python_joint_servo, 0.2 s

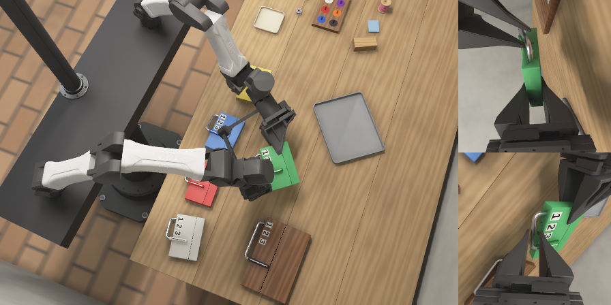R joints 22 53 50 49 80 70, 572 -20 106, 36 33 -87, 63 61 49, 18. L joints 17 47 108 -54 73 84, 601 43 99, 82 -54 -18, -12 15 -98, 20. Camera 698 -394 1372, -16 28 -95, 91 42 -3
right.servo_j([0.380, 0.929, 0.870, 0.863, 1.398, 1.229])
right.gripper.move(0.018)
left.servo_j([0.293, 0.816, 1.880, -0.939, 1.282, 1.459])
left.gripper.move(0.020)

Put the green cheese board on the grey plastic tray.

right.servo_j([0.378, 0.914, 0.878, 0.874, 1.396, 1.224])
left.servo_j([0.293, 0.816, 1.879, -0.941, 1.282, 1.460])
left.gripper.move(0.010)
